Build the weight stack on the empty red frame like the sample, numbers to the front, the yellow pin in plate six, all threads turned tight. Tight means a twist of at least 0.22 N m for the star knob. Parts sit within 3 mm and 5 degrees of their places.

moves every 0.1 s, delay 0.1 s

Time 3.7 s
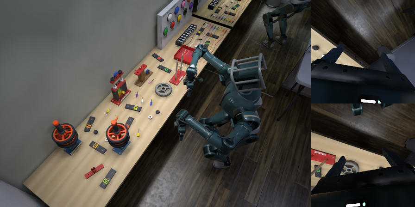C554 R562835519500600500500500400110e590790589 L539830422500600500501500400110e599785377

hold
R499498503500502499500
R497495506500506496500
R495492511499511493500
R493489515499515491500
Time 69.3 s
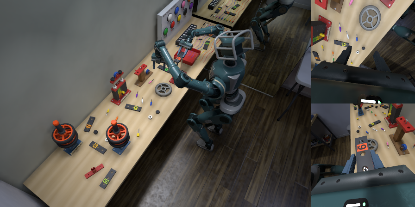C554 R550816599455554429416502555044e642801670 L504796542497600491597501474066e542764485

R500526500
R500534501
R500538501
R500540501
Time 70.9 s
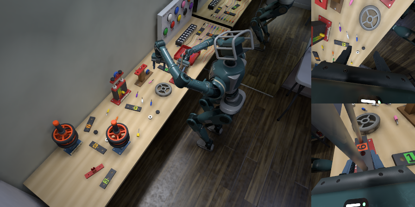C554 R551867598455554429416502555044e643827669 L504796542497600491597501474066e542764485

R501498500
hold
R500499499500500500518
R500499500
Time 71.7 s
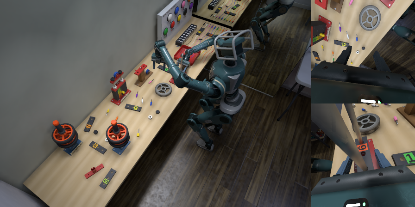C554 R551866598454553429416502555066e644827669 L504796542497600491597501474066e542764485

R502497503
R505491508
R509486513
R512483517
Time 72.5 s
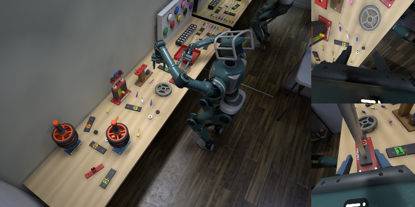C554 R559858611454553429416502555066e656823673 L504796542497600491597501474066e542764485

R533496546
R533498546
R534499546e533490498
R534500546
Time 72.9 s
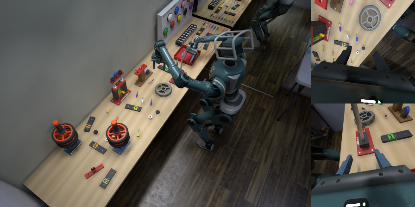C554 R575856633454553429416502555066e677819673 L504796542497600491597501474066e542764485

R533499547500501500500
R533500546500502500500
R532501546500507500500
R531501547500514500500
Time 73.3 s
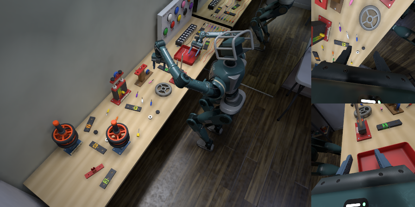C554 R590856654452553430418502558066e690816671 L504796542497600491597501474066e542764485

R530501548500519500500
R530501549500521500500
R530501550500522500500
R531501549500523500500
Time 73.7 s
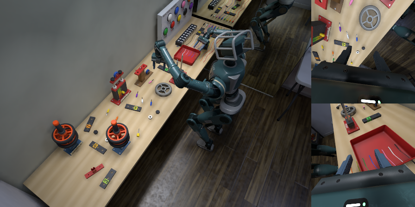C554 R602856673436553444435502576066e701812667 L504796542497600491597501474066e542764485

R532502550500524500500
R532502551500524500500
R532502551500524500500
R533502551500525499500
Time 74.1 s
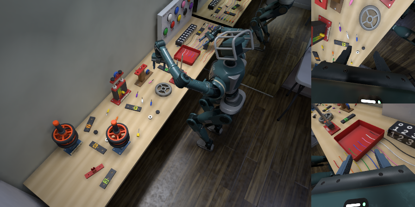C554 R616857695421553471466501594066e711806661 L504796542497600491597501474066e542764485

R534502551500526499500e512496491
R534502551500525500500
R535502550500524500500
R536504549500524500500
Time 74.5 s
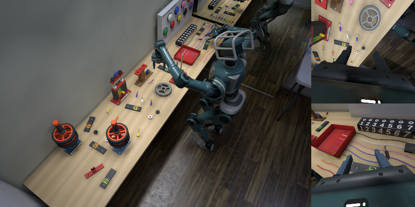C554 R632857721416554506508501600066e716804657 L504796542497600491597501474066e542764485

R536503549500523500500
R537503550500522500500
R535503545500519500500
R530503538500516499500
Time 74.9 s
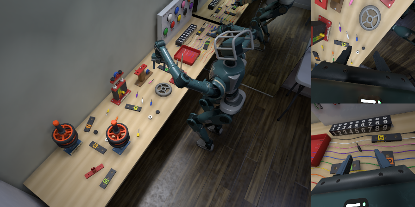C554 R647859741422554531538501592066e715804657 L504796542497600491597501474066e542764485

R523503529500512499500
R516502520500507500500
R509501512500504500500
R503501504
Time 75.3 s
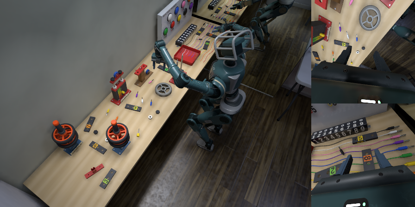C554 R658860755429554546555501584066e712806660 L504796542497600491597501474066e542764485

hold
R500500500
hold
hold
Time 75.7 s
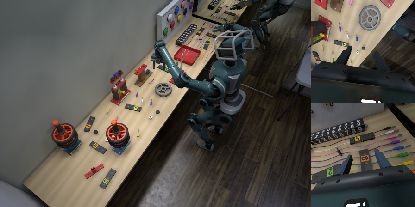C554 R658860755430554546556501583066e711806660 L504796542497600491597501474066e542764485

R500508499
R501518498
R502526498500499499500
R502530497
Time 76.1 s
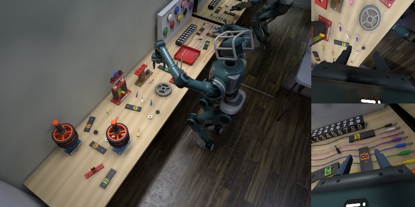C554 R659867755430555546555501584066e710808661 L504796542497600491597501474066e542764485

R501528498
R501523499501500500500
R500516500
R500511500
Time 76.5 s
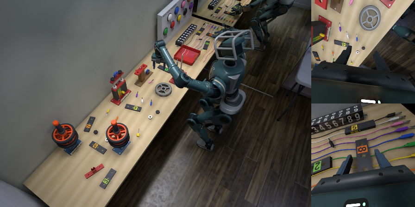C554 R659876754430555546555500584066e707810663 L504796542497600491597501474066e542764485

hold
R500501500
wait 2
R500500500500500500463
R500501500
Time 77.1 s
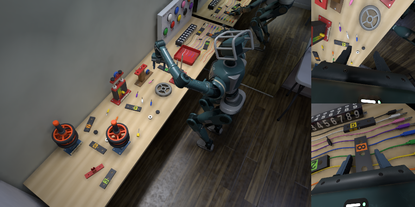C554 R659878754430555546555500584066e706812664 L504796542497600491597501474066e542764485

hold
hold
hold
R500500500500500500490
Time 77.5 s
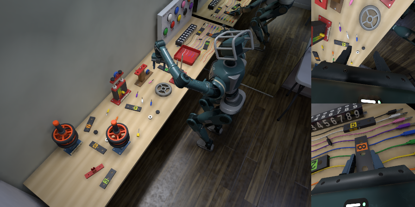C554 R659879754430555546554500584044e706812664 L504796542497600491597501474066e542764485

R500500500500500500490
R500499500500500500490
R500492500
R500484499
R498474498500499500500
R494469493500497501500
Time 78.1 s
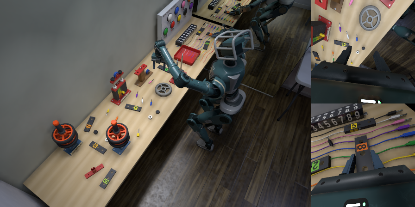C554 R659875754430556545554500584044e709809662 L504796542497600491597501474066e542764485

R487466486501494501500
R480464479501492501500
R476463473500490500500
R474463469500489500500e514489487
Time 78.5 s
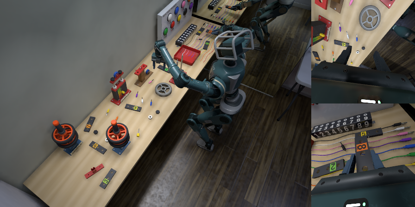C554 R652860747426555538546500589044e715803657 L504796542497600491597501474066e542764485

R473465466501489501500
R473466466501489501500
R472468465500488501500
R472469463500488501500
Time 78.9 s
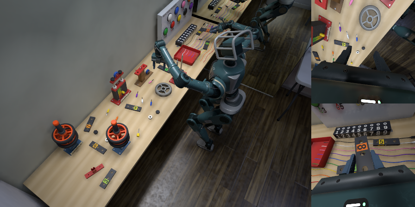C554 R640846732421556525530500595044e719799653 L504796542497600491597501474066e542764485

R473471462500488501500
R473472461500487500500
R473474460500487500500
R474475459500487501500
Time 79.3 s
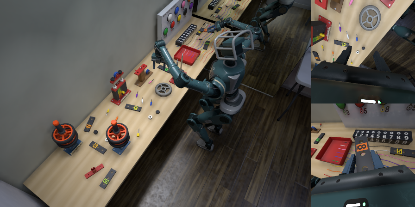C554 R630835717418556512514500599044e720796651 L504796542497600491597501474066e542764485

R475475459500487501500
R475477458500487501500
R474479456500487501500e496505505
R475480456500487501500
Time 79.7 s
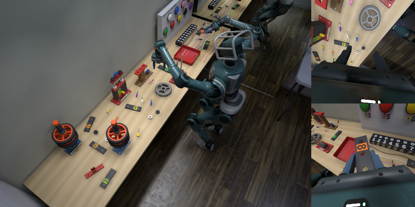C554 R617824696417556493492500600044e720796652 L504796542497600491597501474066e542764485

R476481456500486501500
R476483455500486500500
R476484454500487500500 L500500500
R477485453500487501500
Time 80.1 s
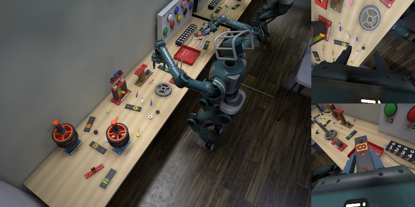C554 R606816676421556476471500596044e715799657 L504796542497600491597501474066e542764485

R478487453500487501500
R477488453500487500500
R477489453500487500500
R478490453500487501500e463522522
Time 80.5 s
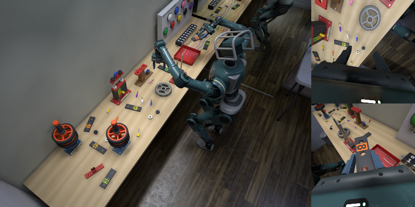C554 R596811655427556461453500588044e703808666 L504796542497600491597501474066e542764485

R478492453499487501500e458518519
R478493452499488501500
R478494453500489501500
R478495453500488500500
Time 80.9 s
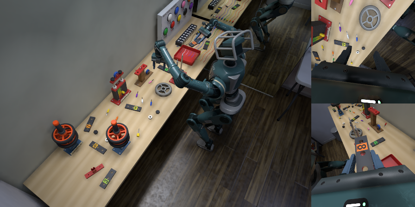C554 R586808633436556448437500578044e682816673 L504796542497600491597501474066e542764485

R478496453499488500500
R478497454499489501500
R477497455500490501500
R478497457500491501500
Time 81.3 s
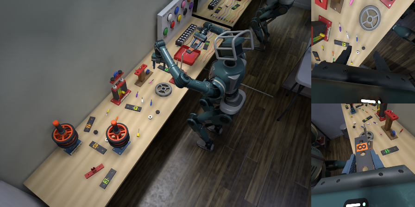C554 R576807612446556437424500565044e659818674 L504796542497600491597501474066e542764485

R480497463499492501500
R483498471499494500500
R488499480499496500500
R492499487499497501500
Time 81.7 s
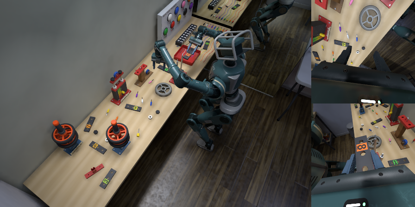C554 R568806596454556431417500556044e643817671 L504796542497600491597501474066e542764485

R497498494
hold
hold
hold
hold
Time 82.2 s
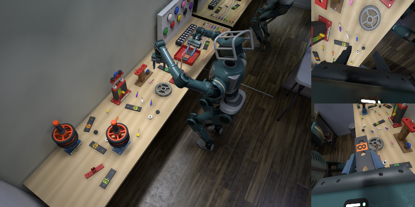C554 R567806594455555430416500555044e641817670 L504796542497600491597501474066e542764485

R495499502
R486500504499500500500
R477501506498500501500
R472501508498500501500
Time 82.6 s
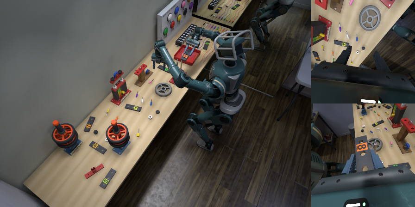C554 R561807595455555430416501555044e638818669 L504796542497600491597501474066e542764485

R473503508498501501500
R477506507498501501500
R484511504
R493516502
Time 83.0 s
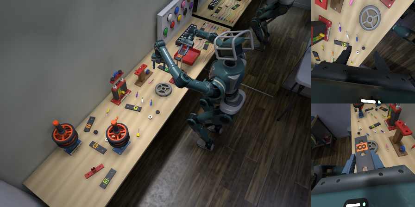C554 R551810598454553429417501555044e633821666 L504796542497600491597501474066e542764485

R499517501
R501514501
R501514500
R500517499
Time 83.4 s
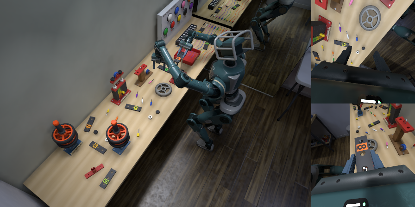C554 R550818598454553429417501555044e635825666 L504796542497600491597501474066e542764485

R500525500
R500534501
R500540501499500500500
R499542500
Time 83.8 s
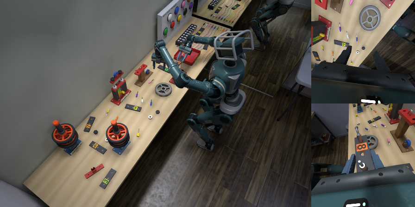C554 R550832598454552428416501555044e639832666 L504796542497600491597501474066e542764485

R499543500
R500543500
R500542500
R500539500
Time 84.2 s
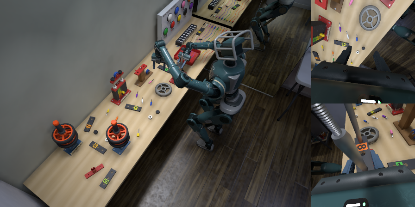C554 R551850598454553428416502555044e642839665 L504796542497600491597501474066e542764485

R500531500
R500522500
R500513500
R500509500
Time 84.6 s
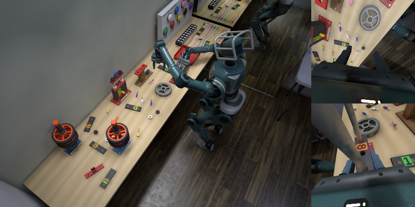C554 R551863598454553428416501555044e646846662 L504796542497600491597501474066e542764485

R501506500
hold
hold
hold
R500499500500499500518
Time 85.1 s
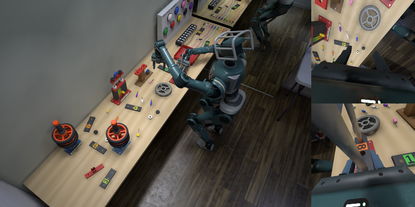C554 R551865598454553429416501555044e646847662 L504796542497600491597501474066e542764485

R500498500500499500522
hold
hold
hold
